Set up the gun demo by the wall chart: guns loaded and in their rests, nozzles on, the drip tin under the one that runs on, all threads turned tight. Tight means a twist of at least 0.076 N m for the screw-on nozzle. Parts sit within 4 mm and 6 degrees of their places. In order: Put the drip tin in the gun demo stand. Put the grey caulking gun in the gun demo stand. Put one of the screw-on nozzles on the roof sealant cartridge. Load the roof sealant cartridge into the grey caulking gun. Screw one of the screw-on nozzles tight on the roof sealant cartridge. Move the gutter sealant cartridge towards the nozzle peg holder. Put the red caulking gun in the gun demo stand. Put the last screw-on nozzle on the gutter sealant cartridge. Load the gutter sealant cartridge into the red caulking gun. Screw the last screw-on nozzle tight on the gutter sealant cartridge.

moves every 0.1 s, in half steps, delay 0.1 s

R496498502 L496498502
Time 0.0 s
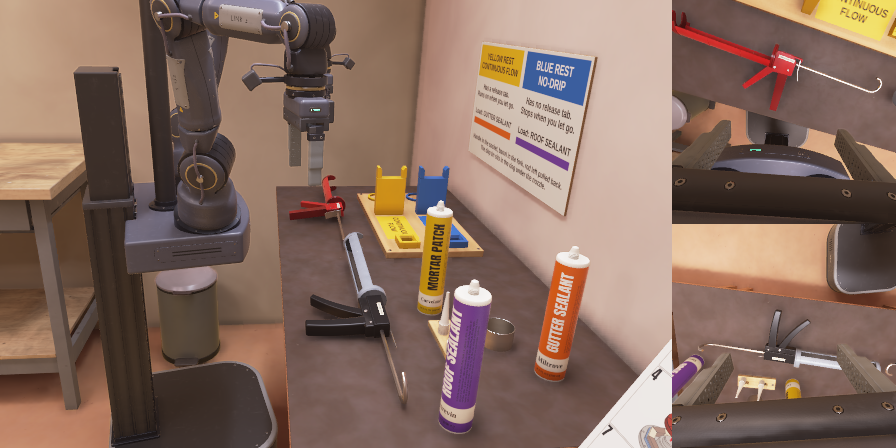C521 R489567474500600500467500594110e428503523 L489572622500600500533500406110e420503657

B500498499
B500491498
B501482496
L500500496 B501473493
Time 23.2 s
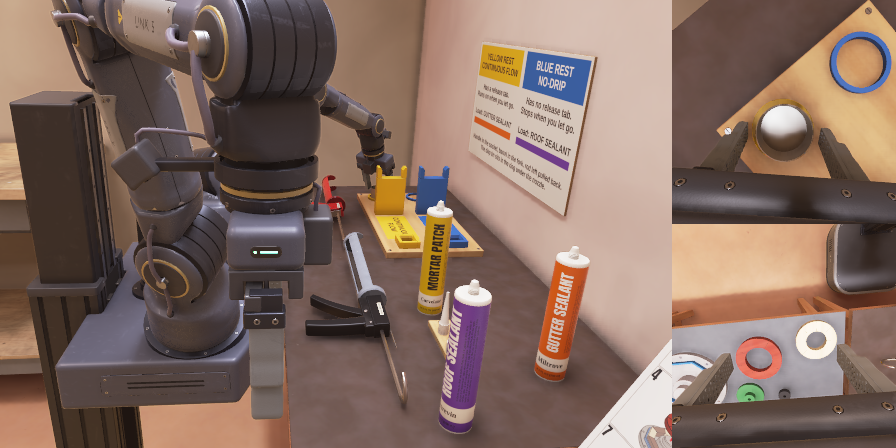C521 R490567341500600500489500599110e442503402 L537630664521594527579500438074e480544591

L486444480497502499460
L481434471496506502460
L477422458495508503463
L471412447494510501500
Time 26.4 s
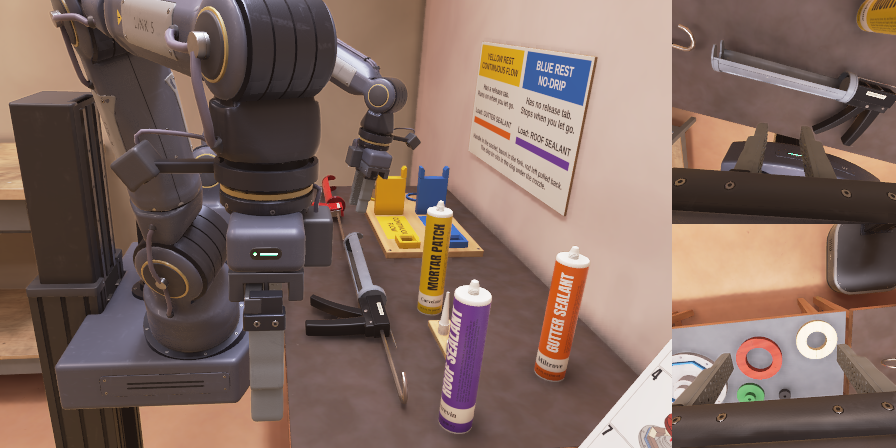C521 R490567341500600500489500599110e442503402 L514599513479598499529505404033e471509552

L506548405497508517500
L506550405497508517500
L507552407497508517500
L508552409497508517500
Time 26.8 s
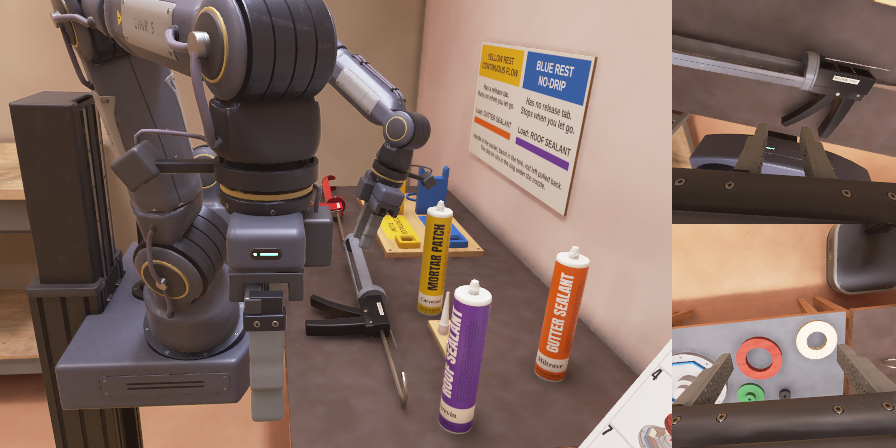C521 R490567340500600500489500599110e442503402 L516608495468595500523507403033e486515544

L506550419498508519500
L505544430497506517500
L503538445496506515500
L503530456496504515500
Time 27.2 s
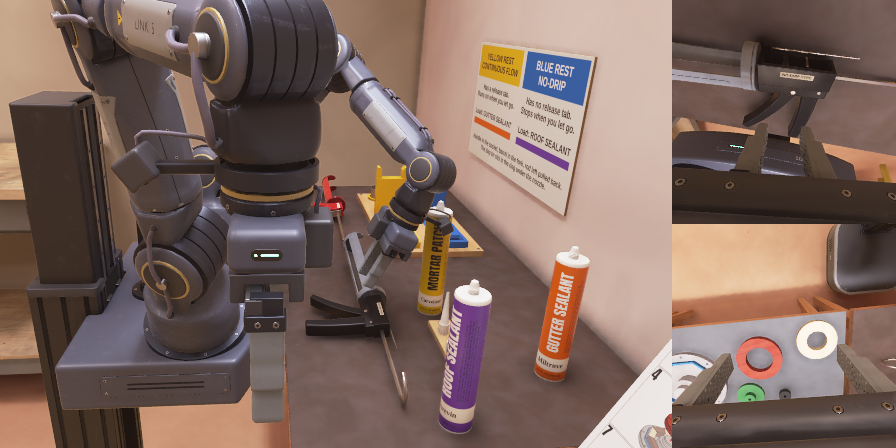C521 R490567340500600500489500599110e442503402 L518619477455589501516509402033e502527530

L500520473499504512500
L499512489499502507500
L496506497
L496502502499500503500
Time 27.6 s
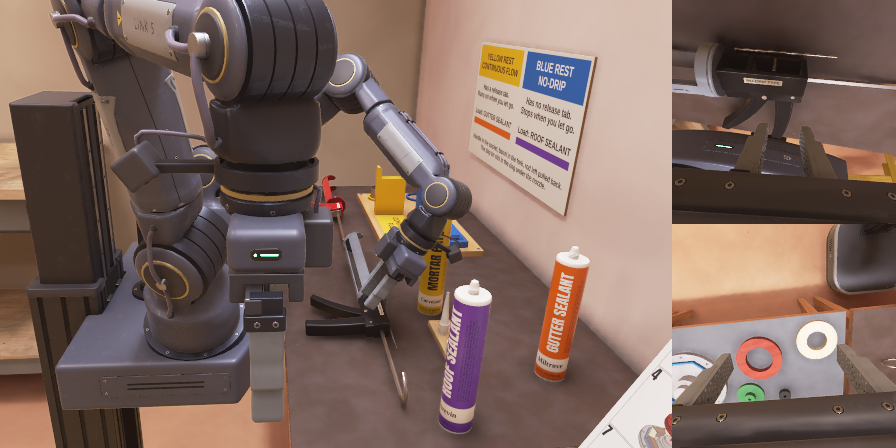C521 R490567340500600500489500599110e442503402 L518624471447585502512509401033e508535524

hold
hold
hold
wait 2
L498498505
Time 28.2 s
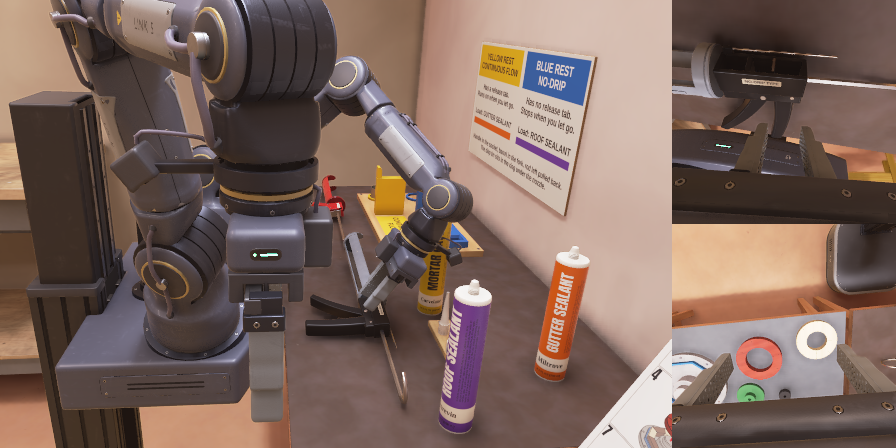C521 R490567340500600500489500599110e442503402 L518624471446584501512509401033e508536524

hold
hold
hold
L489510501
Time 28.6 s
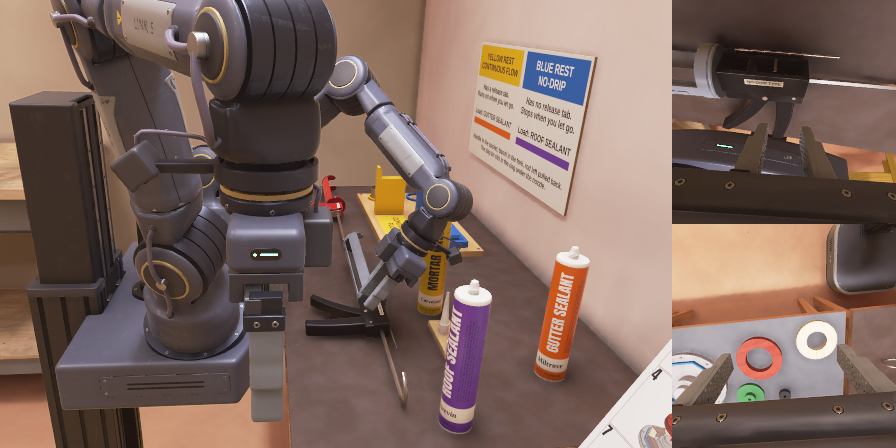C521 R490567340500600500489500599110e442503402 L518624471446584501512509401033e508535524

L480524501
L472538503
L468548503502500499500
L468548503
